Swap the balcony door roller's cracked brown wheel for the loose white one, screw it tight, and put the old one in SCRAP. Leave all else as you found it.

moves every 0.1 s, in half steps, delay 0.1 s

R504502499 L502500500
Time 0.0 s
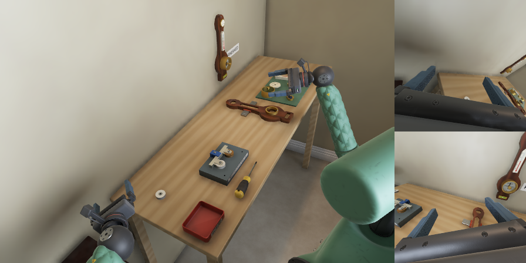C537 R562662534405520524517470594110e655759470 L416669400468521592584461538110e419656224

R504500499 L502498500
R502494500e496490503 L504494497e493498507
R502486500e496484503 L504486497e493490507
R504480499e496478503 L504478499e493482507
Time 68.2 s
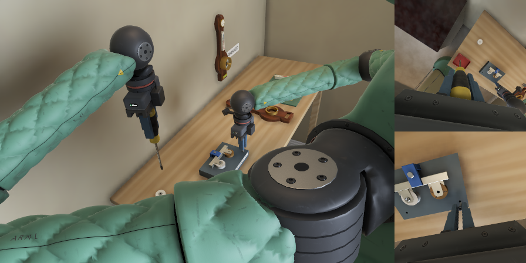C537 R526698474501600500555500583010e649631495 L460608393500600500520500598029e391585293

R500500500495500485500
R500498500496500487500
R502498500498500490500
R504500499
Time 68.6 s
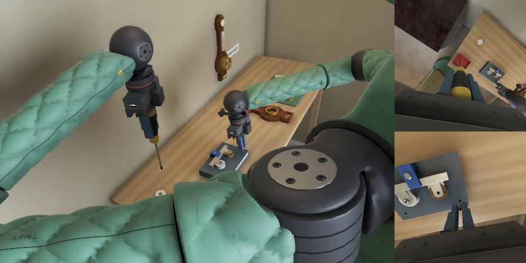C537 R526698474512599497555496584010e643630496 L460608393500600500520500598029e391585293

hold
hold
hold
R502502500499500504500
R500502500498500511500
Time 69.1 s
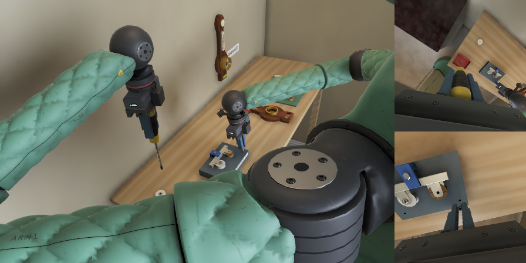C537 R526697474514599497555495584010e642630496 L460608393500600500520500598029e391585293

R500502502499500516500
R503502504497500519500
R502502502499500516500
R502502500500500512500
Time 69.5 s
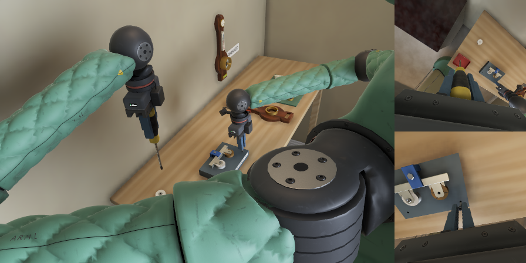C537 R525698474503600495555502584010e648631495 L460608393500600500520500598029e391585293

R500502500
hold
hold
hold
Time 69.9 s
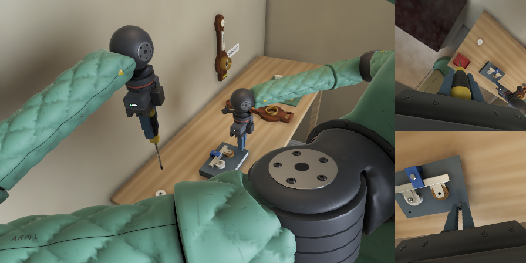C537 R525698475498600495555505584010e651631495 L460608393500600500520500598029e391585293

hold
R504502497
R502504498
R502506498
R502508498
